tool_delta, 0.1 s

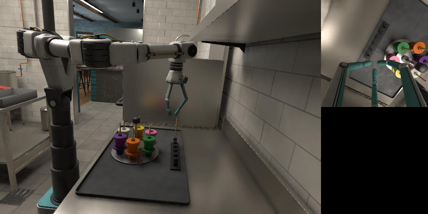R 74 269 889, -1 100 0, -100 -1 6, 22, tips 0 -17 199, 15 8 199, -15 9 200. Base. Camera 462, 2 26 96, 100 -6 0

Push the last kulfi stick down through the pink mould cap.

R474476512501500500500t500500500i500500500m500500500 B500500500
